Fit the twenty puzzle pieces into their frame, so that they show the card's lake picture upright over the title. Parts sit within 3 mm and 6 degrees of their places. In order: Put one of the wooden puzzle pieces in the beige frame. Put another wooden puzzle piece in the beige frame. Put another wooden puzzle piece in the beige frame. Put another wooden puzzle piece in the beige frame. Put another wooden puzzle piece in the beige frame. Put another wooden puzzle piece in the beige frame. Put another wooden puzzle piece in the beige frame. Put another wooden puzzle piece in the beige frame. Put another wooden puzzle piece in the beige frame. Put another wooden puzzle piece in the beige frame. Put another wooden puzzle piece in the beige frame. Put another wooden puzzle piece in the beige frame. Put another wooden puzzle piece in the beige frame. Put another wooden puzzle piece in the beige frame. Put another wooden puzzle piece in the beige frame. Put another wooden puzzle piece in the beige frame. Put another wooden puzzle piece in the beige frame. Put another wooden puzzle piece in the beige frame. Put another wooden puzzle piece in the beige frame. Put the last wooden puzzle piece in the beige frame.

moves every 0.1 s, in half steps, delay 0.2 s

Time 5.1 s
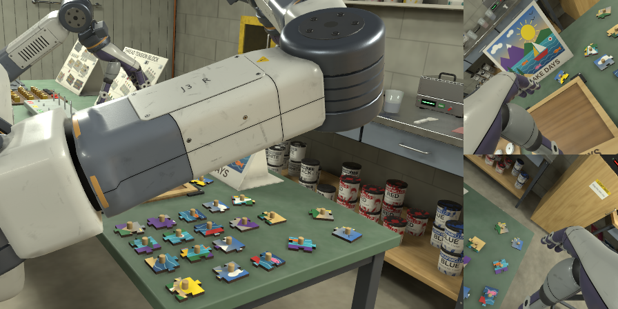C518 R529537456500600500581500558096t515488623i521606624m504606625r487607622l472604602e525512363 L438558523500600500419500442096t515512623i521394624m504394625r487393622l472396602e352559503

hold
R500496500 L500496500
R500486500e500486500 L500486500e500486500
R500472500e500472500 L500472500e500472500
R500458500e500458500 L500458500e500458500
R499448498e498452501 L500448500e504452502
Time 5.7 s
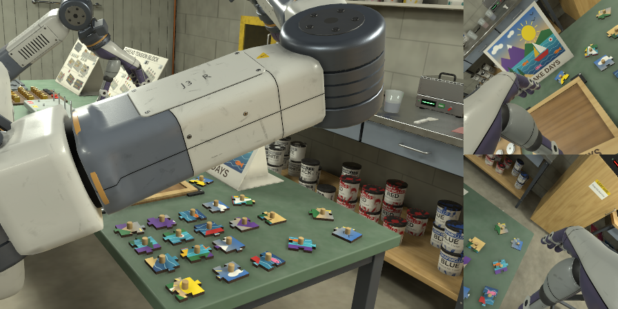C518 R529535456500600500581500558096t515488623i521606624m504606625r487607622l472604602e525511363 L438556523500600500419500442096t515512623i521394624m504394625r487393622l472396602e352558503

R499446498e498450501 L500444500e504450502
R500448500e498450501 L500448500e504452502
R501452502e500454500 L500454500e500454500
R500456500e500456500 L500458500e500454500
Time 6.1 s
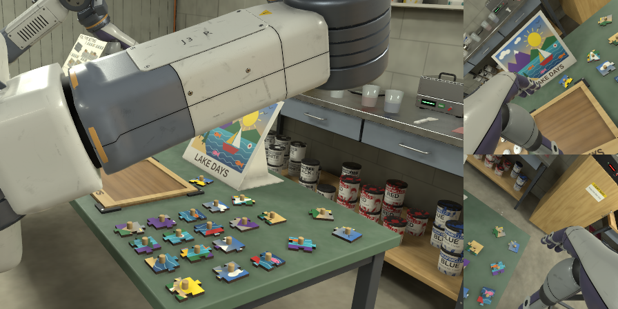C518 R529523456500600500581500558096t515488623i521606624m504606625r487607622l472604602e525500363 L438544523500600500419500442096t515512623i521394624m504394625r487393622l472396602e353546504

R500458500e500456500 L500456500e500456500
R500458500e500456500 L500456500e500456500
R500454500e500456500 L500456500e500456500
R500458500e500458500 L500460500e499458498
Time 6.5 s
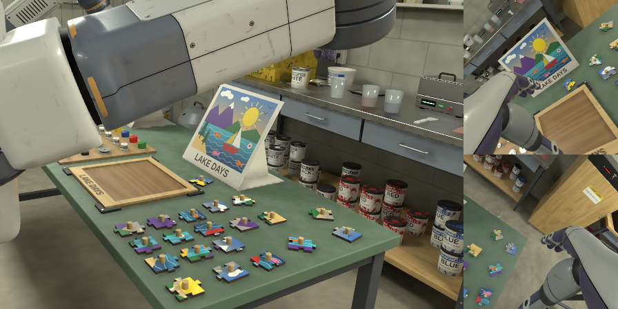C518 R529514456500600500581500558096t515488623i521606624m504606625r487607622l472604602e525491363 L438535523500600500419500442096t515512623i521394624m504394625r487393622l472396602e353537504

R500458500e500458500 L500458500e500458500
R500458500e500458500 L500458500e500458500
R502462499e502460499 L500460500e499458498
R500470500e503462498 L500470500e495462496
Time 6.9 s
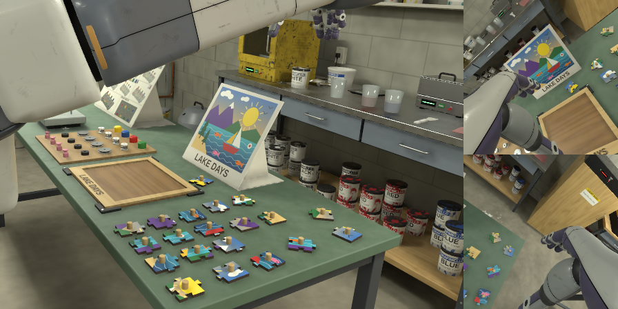C518 R529506456500600500581500558096t515488623i521606624m504606625r487607622l472604602e525482363 L438527523500600500419500442096t515512623i521394624m504394625r487393622l472396602e353529504

R500484500 L500484500e495476496
hold
hold
hold
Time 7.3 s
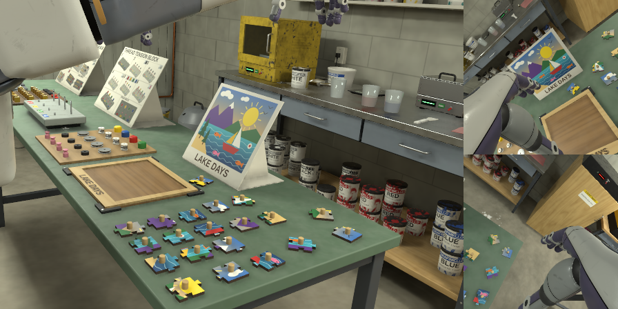C518 R529502456500600500581500558096t515488623i521606624m504606625r487607622l472604602e525477363 L438523523500600500419500442096t515512623i521394624m504394625r487393622l472396602e352524503

hold
hold
B500500498
B500500488
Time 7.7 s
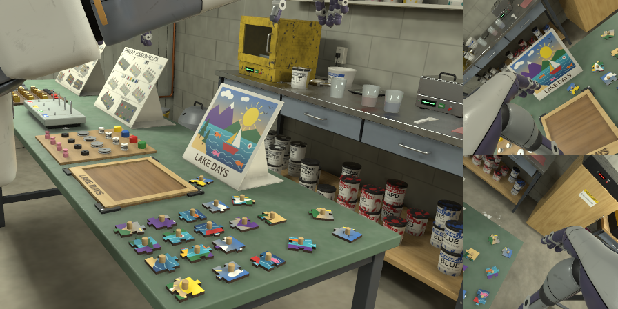C518 R529502456500600500581500558096t515488623i521606624m504606625r487607622l472604602e525477363 L438523523500600500419500442096t515512623i521394624m504394625r487393622l472396602e352524503

B500500472
B500500455
B500500443
B500500436
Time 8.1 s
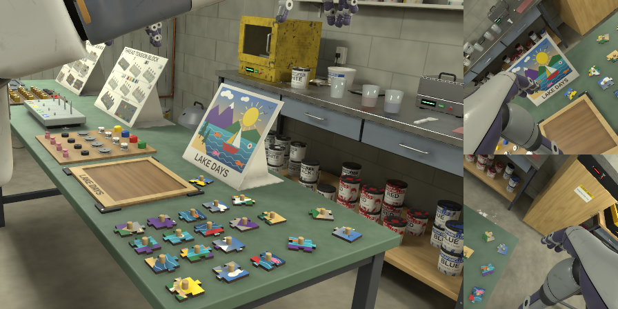C518 R533501449500600500585500553096t515488623i521606624m504606625r487607622l472604602e525477358 L446523521500600500415500447096t515512623i521394624m504394625r487393622l472396602e357524505

B500500434
B500500439
B500500448
B500500461
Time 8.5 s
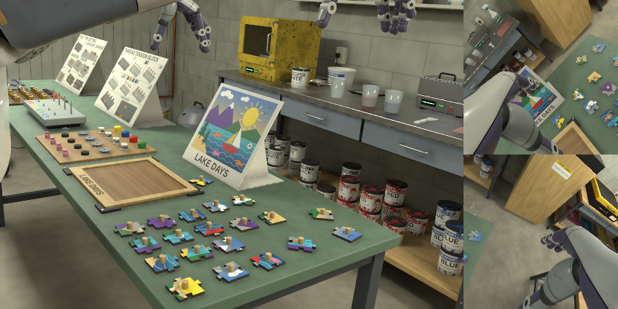C518 R546502422500600500593500536096t515488623i521606624m504606625r487607622l472604602e520477335 L475523510500600500407500464096t515512623i521394624m504394625r487393622l472396602e383524511

B500500478
hold
hold
hold
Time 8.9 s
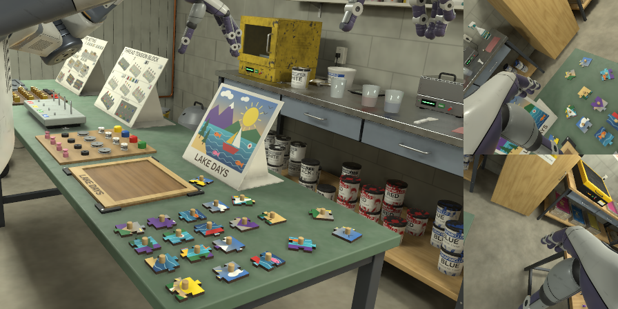C518 R551502407500600500596500526096t515488623i521606624m504606625r487607622l472604602e515477321 L488523501500600500404500474096t515512623i521394624m504394625r487393622l472396602e400524513

hold
hold
hold
hold
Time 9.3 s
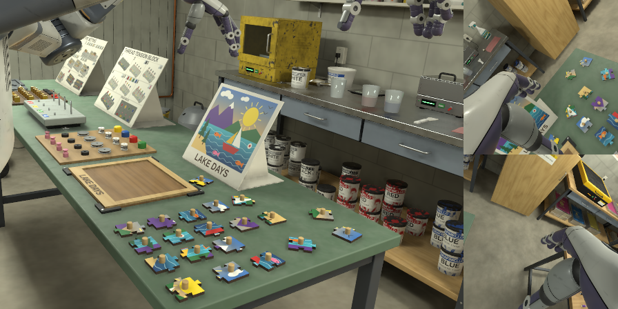C518 R550502408500600500596500527096t515488623i521606624m504606625r487607622l472604602e515477321 L488523502500600500404500473096t515512623i521394624m504394625r487393622l472396602e400524513

hold
hold
hold
Li498500500m500512501r500507501l500501501
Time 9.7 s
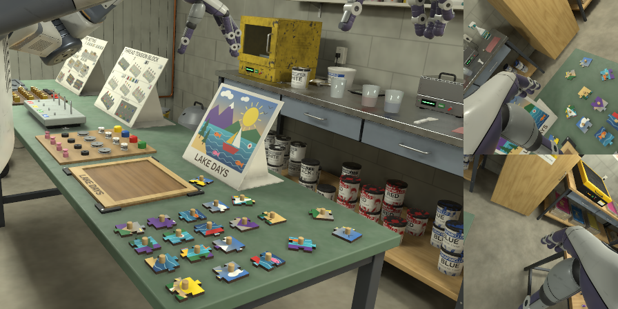C518 R550502408500600500596500527096t515488623i521606624m504606625r487607622l472604602e515477321 L488523502500600500404500473096t515512623i521394624m504394625r487393622l472396602e400524513

Li496500500m500543488r500533498l502518507
Li495500500m501558464r502561474l505549500
Lm502541455r502553453l507561474
Li498500500m502517467r504527453l505541452
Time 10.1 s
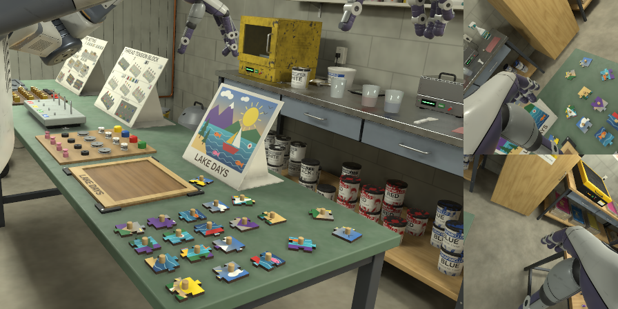C518 R551502408500600500596500527096t515488623i521606624m504606625r487607622l472604602e515477321 L488523502500600500404500473080t515512623i517394624m505439610r486433616l474421609e400524513

Lm501504487l503514463
Lm500502493r500501492
Lr500500498l500499496
L501508502500496500500t500490501i500510501m500500497r500499496l500499496
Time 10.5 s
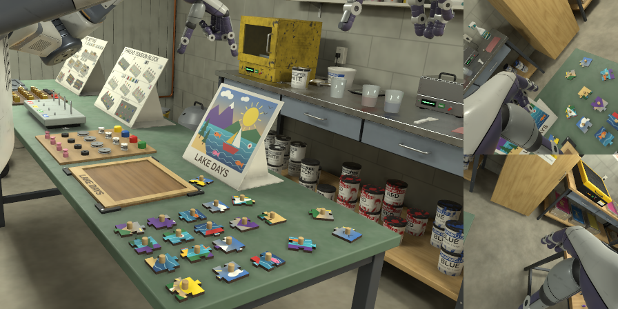C518 R550502408500600500596500527096t515488623i521606624m504606625r487607622l472604602e515477321 L488523502500600500404500473072t515512623i515395624m506457577r490460570l479462563e400524513

L504526502500490500500t500488502i500511502
L507556507500480500500t500486501i500514501r500500498
L512594511500464500500t500488500i500513500
L517626515500452500500t500490500i500511500
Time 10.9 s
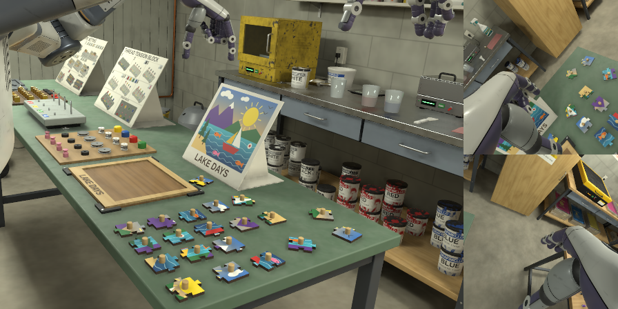C518 R550502408500600500596500527096t515488623i521606624m504606625r487607622l472604602e515477321 L489528503500600500406500467053t515500625i515407626m506457574r490460566l478461560e399526512

L520640515500448500500t500490500i500511500
L521644517500446500500t500489500i500512500
L521644517502444499500t500491500i500512500
L520644515502444499500t500491500i500506500
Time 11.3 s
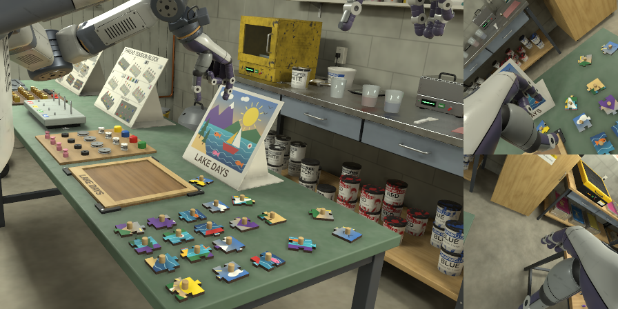C518 R550502408500600500596500527096t515488623i521606624m504606625r487607622l472604602e515477321 L492555506500600499423499437032t515486625i515423626m506457574r490460566l478461559e398537509

L518638516501448502500t500501500
L516620513501454502500t500496499i500508499m500500499r500500499l501500499
L513586508503466501500t500499499i500502499m500499500r500499500l501500500
L508552504502480499500t500494499i500505499m500500499r500500499
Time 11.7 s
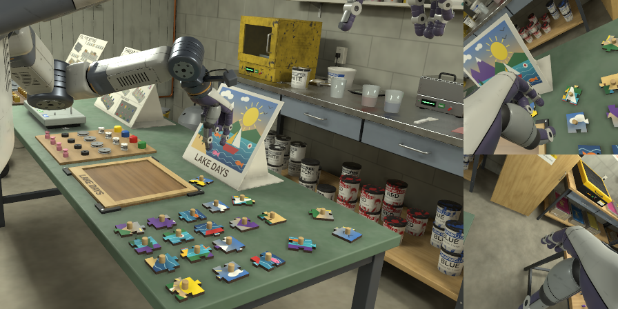C518 R551502408500600500596500527096t515488623i521606624m504606625r487607622l472604602e515477321 L496582509500600499450499413022t515481625i515431626m506457574r490460566l479461559e403552501

L502522503t500497500i500497500m500500501r500500501l500500501
Li500501500r500501500
Lt500495499i500505499m500500499r500500498l500499498
Lt501491498i501510498m500500497r500500497l501500497
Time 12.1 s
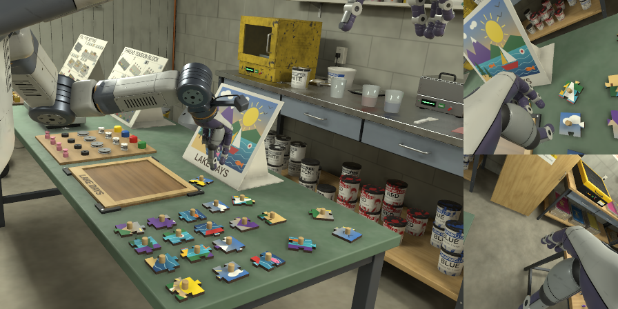C518 R550502408500600500596500527096t515488623i521606624m504606625r487607622l472604602e515477321 L497589510500600500458500409017t515476624i516432625m506457574r490460566l479461560e404556499

L502502499500498500500t500501501i500496501m500500501r500500501l500500501
L502514499500492500500i499493501m500500502l500500502
L500532500500486500500t499505501i499493501
L500562500500476500500
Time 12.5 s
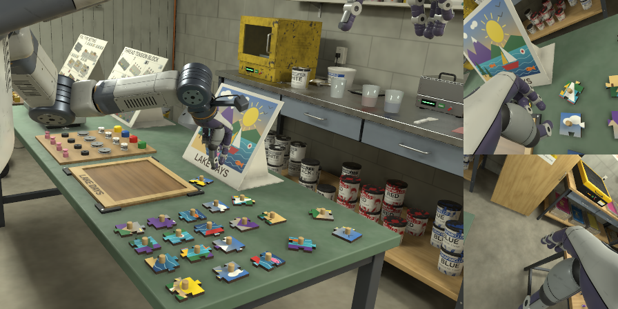C518 R550502408500600500596500527096t515488623i521606624m504606625r487607622l472604602e515477321 L497589510500600500460500408014t515474624i516433625m506457574r490460566l479461559e405557498

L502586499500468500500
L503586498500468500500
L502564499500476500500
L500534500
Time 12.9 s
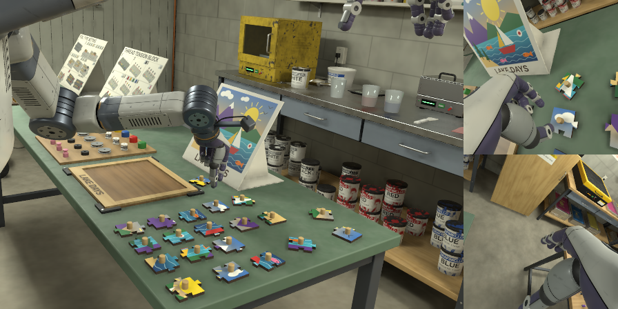C518 R550501408500600500596500527096t515488623i521606624m504606625r487607622l472604602e515477321 L497602510500600500476500403017t515476624i515431625m506457574r490460566l479461560e407562494

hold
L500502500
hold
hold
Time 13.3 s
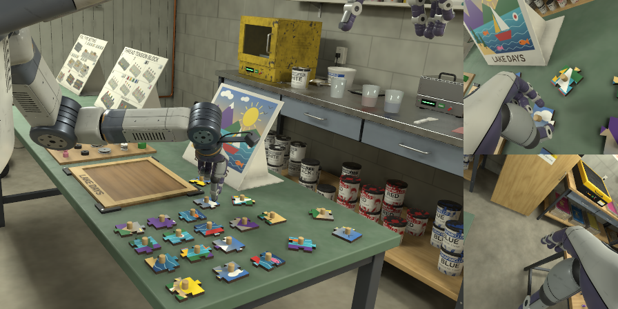C518 R550501408500600500596500527096t515488623i521606624m504606625r487607622l472604602e515477321 L497609510500600500483500401017t515476624i515431625m506457574r490460566l479461560e409566490

L495496503
L488492508
L478494517
L473498521
L475502520
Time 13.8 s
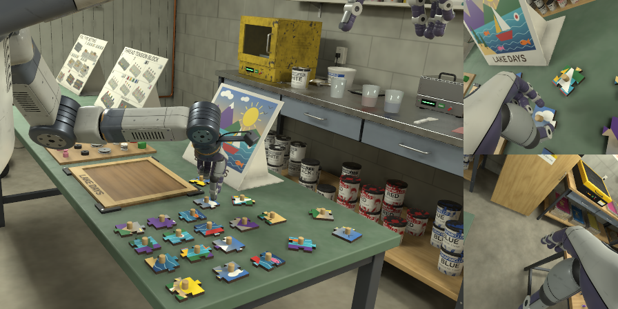C518 R551502408500600500596500527096t515488623i521606624m504606625r487607622l472604602e515477321 L496608511500600500483500401017t515476624i515431625m506457574r490460566l479461560e407565491

L482506512
L492506506
L497504502
hold
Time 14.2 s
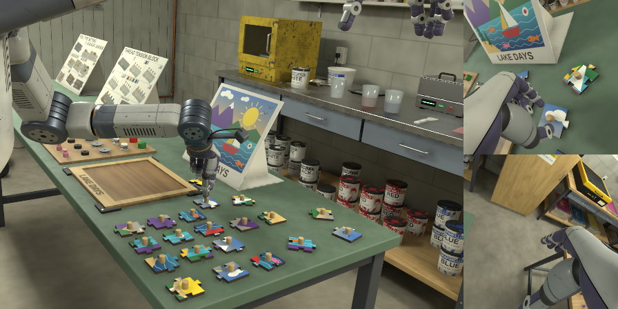C518 R550501408500600500596500527096t515488623i521606624m504606625r487607622l472604602e515477321 L491608514500600500483500401017t515476624i515431625m506457574r490460566l479461560e403564492

L500500500
hold
L500506500500498500500t500495500i500504500e502498503
L499516498501498502500
L499524498t500495500i500504500
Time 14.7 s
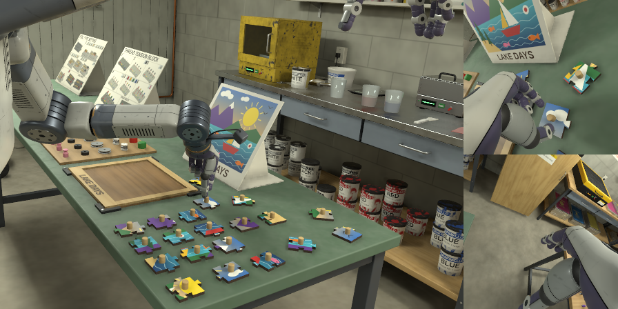C518 R550502408500600500596500527096t515488623i521606624m504606625r487607622l472604602e515477321 L491609514500600500483500401015t515475624i515432625m506457574r490460566l479461560e403564492

L500526500t500496500i500504500
L500520500t500497500i500504500
Lt500497500i500504500
Lt500496500i500504500
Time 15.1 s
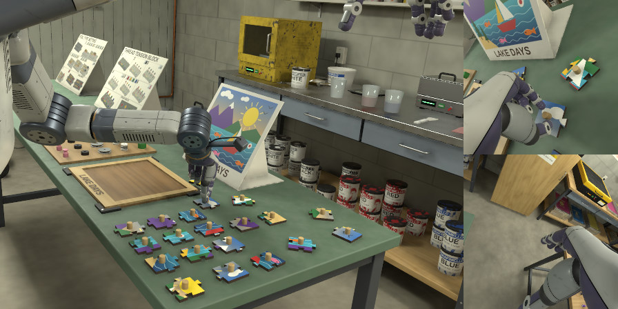C518 R551502408500600500596500527096t515488623i521606624m504606625r487607622l472604602e515477321 L491613514500600500484500401007t515469624i516437625m506457574r490460566l479461560e403565491

Li500505500
Lt500496500i501505500
Lt500501500i501505500
Lt500499499i500502499
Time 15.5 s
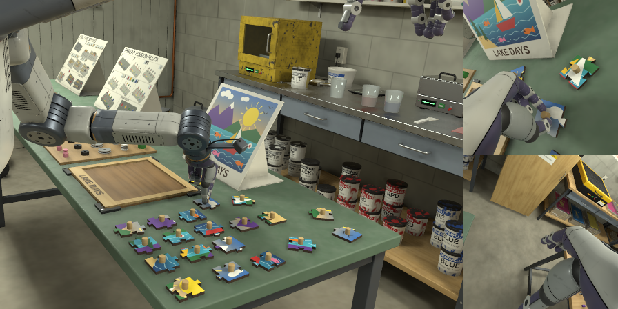C518 R550501408500600500596500527096t515488623i521606624m504606625r487607622l472604602e515477321 L491613514500600500484500401002t515466625i516441626m506457574r490460566l479461560e403565491

L498500501t500494498i500506498m500500499r500500499l500500499
L498486501t501488497i501509497m500500497r500500497l500500497
L495466506t501487496i502510496l501500497
L482452524m500500497r500500497
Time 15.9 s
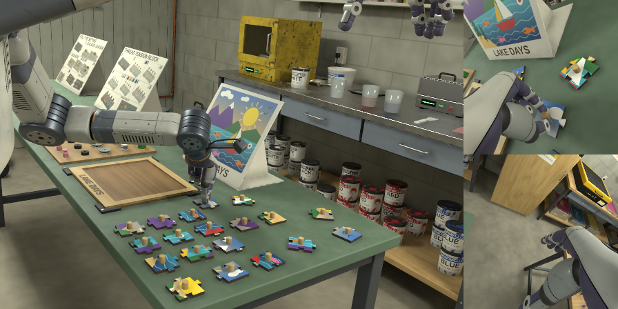C518 R551502408500600500596500527096t515488623i521606624m504606625r487607622l472604602e515477321 L491613514500600500484500401001t515465624i516443626m506456573r490460565l479461558e403565491

L464448546i502511496m500500497r500500497l501499498
L440462572t501489497m500500497r500500497l500500498
L425480589m500500497r500500497l500500498e425436536
L418494599m500500497r500500497l500500498e422430531
